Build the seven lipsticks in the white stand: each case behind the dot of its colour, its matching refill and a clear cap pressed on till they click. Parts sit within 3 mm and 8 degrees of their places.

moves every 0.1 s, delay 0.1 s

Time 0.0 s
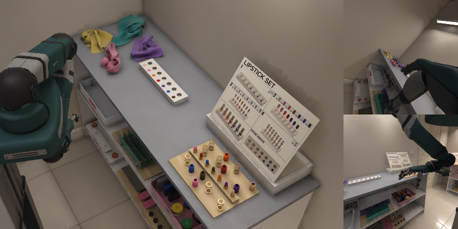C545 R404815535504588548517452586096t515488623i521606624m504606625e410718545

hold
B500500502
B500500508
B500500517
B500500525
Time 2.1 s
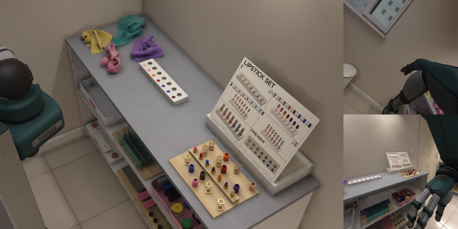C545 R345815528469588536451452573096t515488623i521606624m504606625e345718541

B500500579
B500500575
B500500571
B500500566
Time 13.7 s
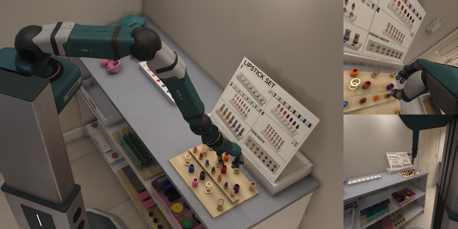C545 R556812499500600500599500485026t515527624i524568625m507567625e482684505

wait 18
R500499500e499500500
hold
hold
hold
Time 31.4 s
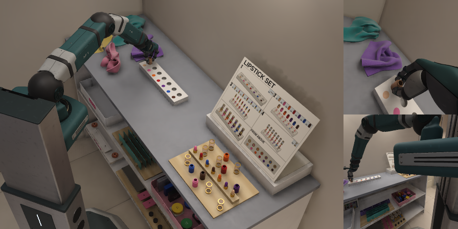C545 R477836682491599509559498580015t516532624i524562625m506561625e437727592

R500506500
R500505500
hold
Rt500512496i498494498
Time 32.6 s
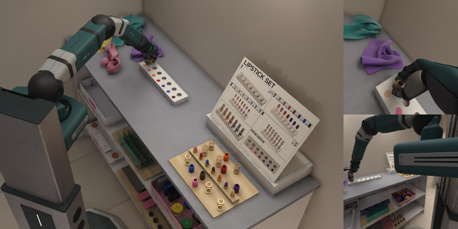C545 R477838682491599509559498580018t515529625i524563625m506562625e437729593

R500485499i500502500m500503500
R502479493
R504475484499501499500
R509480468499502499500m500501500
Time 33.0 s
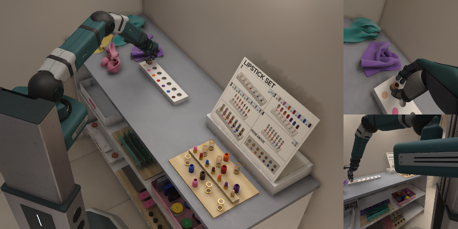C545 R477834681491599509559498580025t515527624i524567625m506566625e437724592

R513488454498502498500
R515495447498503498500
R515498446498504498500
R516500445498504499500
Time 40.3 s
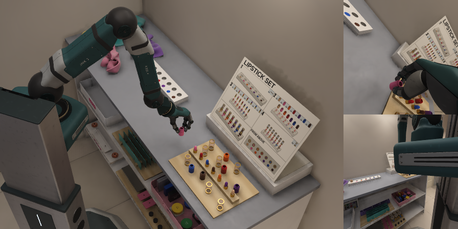C545 R513824554508599486587500549015t516533624i525562625m506563625e463687536

R484501557501488500500
R485501557501488500500
R484501556501488500500
R484501556501488500500
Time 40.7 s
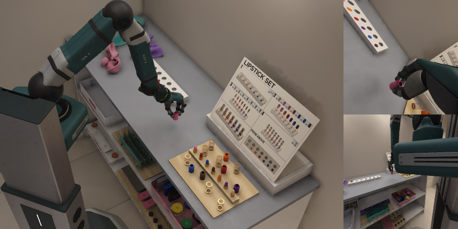C545 R507824577510599488577500564015t516533624i525562625m506563625e459688548

R484501556501489501500
R484501556501489501500
R484500556501489500500
R484500556501490500500
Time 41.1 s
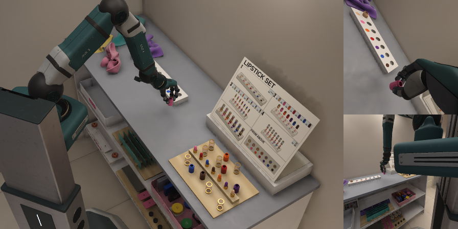C545 R502825600511599491566500575015t516533624i525562625m506563625e454690559

R483501556501490501500
R484501555501491500500
R484501555501491500500
R484501555501492500500
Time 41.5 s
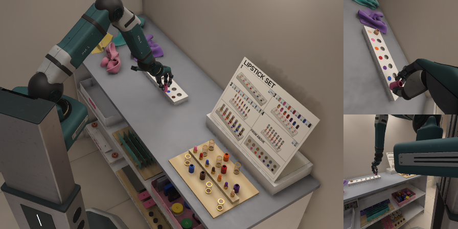C545 R496825623512599493554499584015t516533624i525562625m506563625e449694569

R483501555501492500500
R484500555501492500500
R484500555501493500500
R484501554501493501500
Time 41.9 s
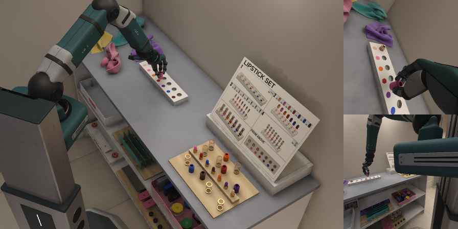C545 R490826646513599495544499590015t516533624i525562625m506563625e444701578

R484503554501494500500
R485506552501494500500
R487510541501495500500
R491514527501497500500
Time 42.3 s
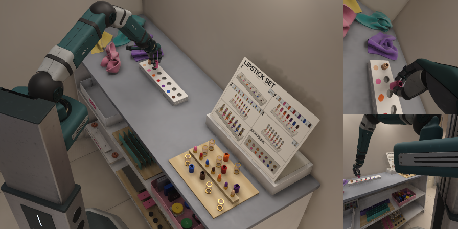C545 R484827668512599496536499593015t516533624i525562625m506563625e440711587

R496513513
R498509505
R499505501
hold
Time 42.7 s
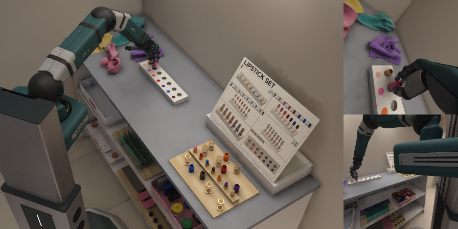C545 R483832673512599497534499594015t516533624i525562625m506563625e439719590

R500501499
hold
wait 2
R500501499
R501503498
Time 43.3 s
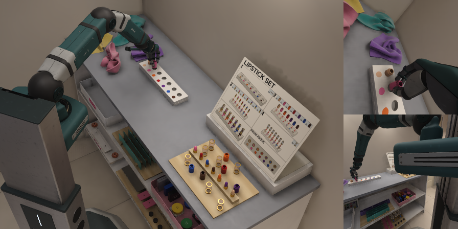C545 R483833673512599497534498594015t516533624i525562625m506563625e439720590

R501505498
R500507499
R500508499
R500509500
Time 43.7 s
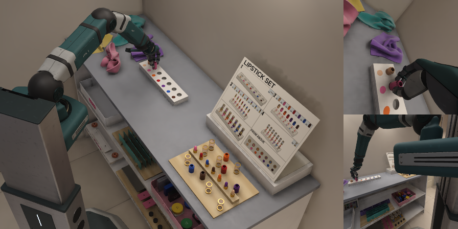C545 R483835672512599497534498594015t516533624i525562625m506563625e439721590

R500507500
R500506500
hold
R500502500
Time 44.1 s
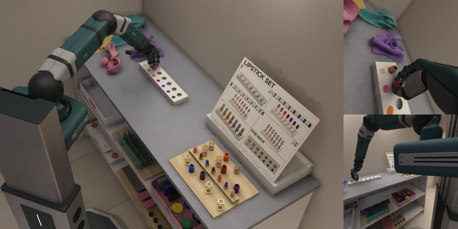C545 R483838672512599497534498594014t516533624i525562625m506563625e439723591

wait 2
R500500500t501511497i498493499m500494498
Rt500504499i499498499m500498499
R500499500t500499500i500501500m500501500
R500497499t500497500i501503500m500503500
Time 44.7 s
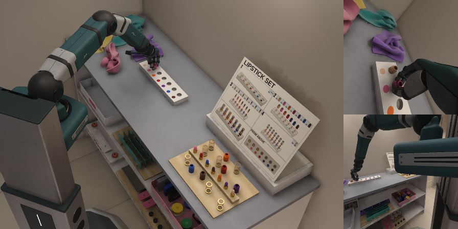C545 R483838672512599497534498594016t516532624i524563625m506563625e439723591

R500492499t500497500i500503500m500504500
R501485499
R502477496500501500500t500498500m500501500
R506471491500503501500t500498500
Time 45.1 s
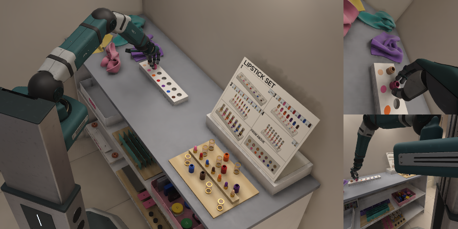C545 R483835672512599497534498594022t515529624i524566625m506567625e439721590

R514474476500507502500t500498500i500501500
R522481462501510503500
R527490453501512503500
R529496451501513504500
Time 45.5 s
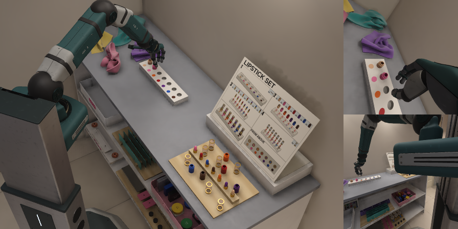C545 R489824660509600498545498589025t515527624i524567625m506567625e441709585

R529499451501514504500
R529501450502515504500
R530501450502515503500
R530502450502515503500
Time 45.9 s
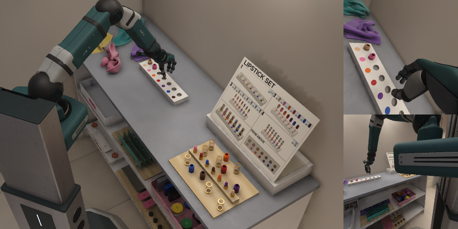C545 R500824639503600499563498578025t515527624i524567625m506567625e448702576

R529501450502515503500
R529501449502515503500
R529501449502515503500
R529502450502515502500
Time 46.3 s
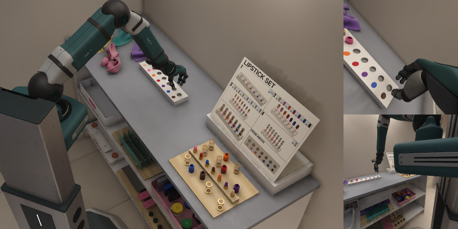C545 R511824619499600503578499563025t515527624i524567625m506567625e454698567

R529502450503516502500
R529501449503516502500
R529501449503516502500
R529501449503516502500
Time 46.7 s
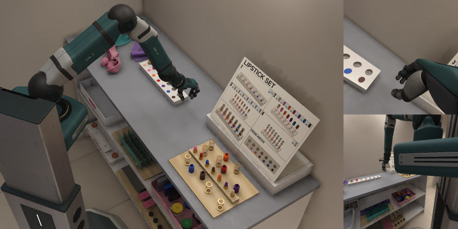C545 R523825599497600507590499543025t515527624i524567625m506567625e461697557

R529501449503516501500
R528501449503516501500
R528502449503516501500
R528502449503516501500
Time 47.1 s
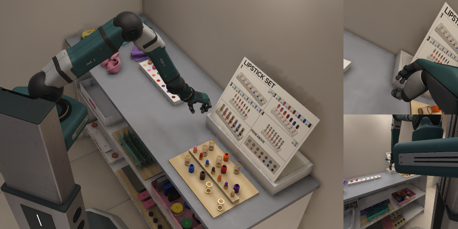C545 R534825578497599513598500521025t515527624i524567625m506567625e466697547

R528502448503516500500
R527501448504515500500
R527501449504515500500
R528501449503515500500
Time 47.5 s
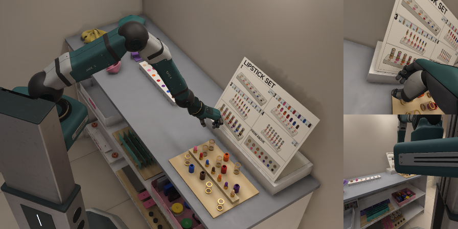C545 R545826558500598519600500498025t515527624i524567625m506567625e471699536

R527502449503514499500
R526502450503514499500
R522501457503512499500
R517502466502509499500
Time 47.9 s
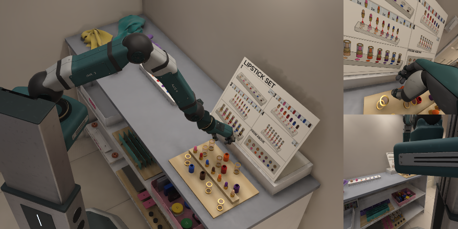C545 R556826538505597524597500478025t515527624i524567625m506567625e475703525

R511504479501505499500
R505506489500503500500
R501504496500501500500
R500502498
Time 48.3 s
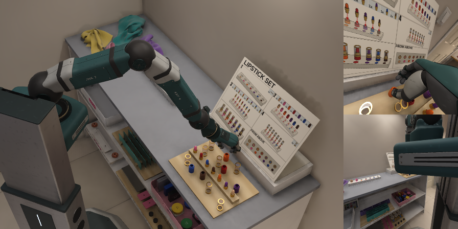C545 R560828531507597525596501471025t515527624i524567625m506567625e477706520

hold
hold
hold
R501509499
R502518499
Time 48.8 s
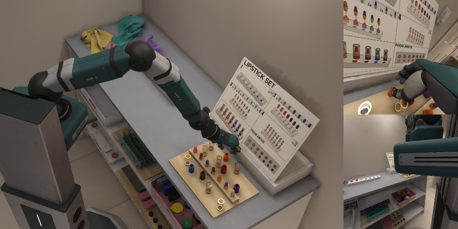C545 R560829530507597525596500471025t515527624i524567625m506567625e477707520

R502523499
R501521499
R500515499
R499509500
